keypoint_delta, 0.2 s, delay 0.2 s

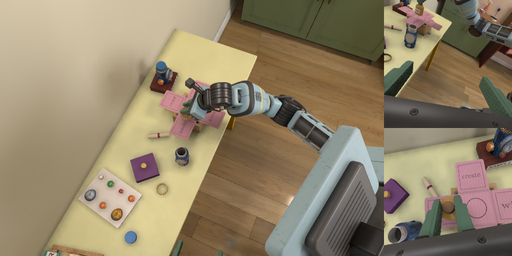R -56 1000 515, -59 78 19, 32 1 95, 21. L -7 948 27, 29 36 89, 95 -19 -24, 110. Camera 1179, -3 92 40, 100 3 0

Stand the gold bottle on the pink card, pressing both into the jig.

R518516542508500527506500503 L500500500
